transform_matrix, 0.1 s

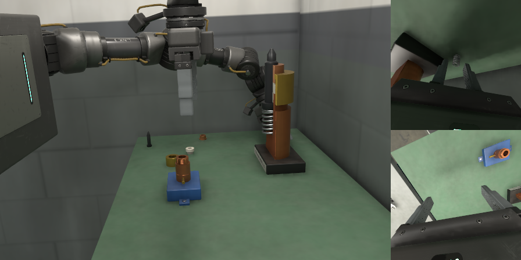R 457 0 1120, 0 0 -100, 0 100 0, 110. L 710 502 882, 35 -37 -86, 73 69 0, 35. Base. Camera 510 -611 1246, -7 96 -28, 100 6 -5
right matrix: -1.000 0.000 -0.001 0.457 0.000 1.000 0.000 0.000 0.001 0.000 -1.000 1.120; gripper: 0.110
left matrix: -0.593 0.726 0.348 0.710 0.628 0.688 -0.365 0.502 -0.505 0.002 -0.863 0.882; gripper: 0.035
base: 0.000 0.000 0.000

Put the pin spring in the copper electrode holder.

right matrix: -1.000 0.000 0.000 0.457 0.000 1.000 0.000 0.001 0.000 0.000 -1.000 1.120
left matrix: -0.593 0.726 0.349 0.710 0.627 0.688 -0.365 0.502 -0.504 0.002 -0.863 0.882; gripper: 0.000
